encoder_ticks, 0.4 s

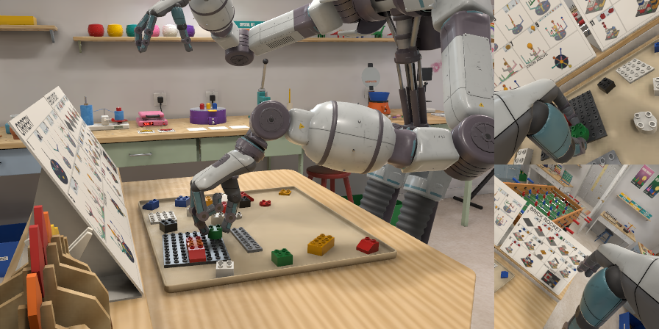R joints 66 56 -34 120 55 -94 43, 650 -300 427, 0 0 -100, 100 0 0, 119, tips 21 -14 152, 30 130 154, 6 130 155. L joints 33 31 -24 97 25 -67 20, 718 248 41, 0 -1 -100, -99 11 0, 13, tips 22 -35 153, 23 -80 155, 9 -56 79. Torso joints 543. Camera 1064 1140 390, -42 -88 -22, -90 43 -1
2795,2691,1665,3409,2677,973,2533,119,21,-14,152,30,130,154,6,130,155,2421,2404,1773,3152,2334,1284,2274,13,22,-35,153,23,-80,155,9,-56,79,543

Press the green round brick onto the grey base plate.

2796,2689,1665,3407,2676,973,2532,119,21,-14,152,30,130,154,6,130,155,2419,2401,1771,3141,2331,1296,2271,0,25,-59,146,26,-58,148,9,-56,79,543
